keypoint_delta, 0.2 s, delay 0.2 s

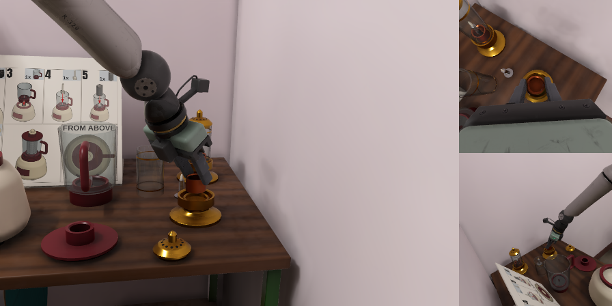R -48 270 754, 35 84 41, 77 0 -64, 38. Camera 1106, 2 29 96, 100 -5 0

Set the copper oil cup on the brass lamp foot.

R501517499509500494493500507
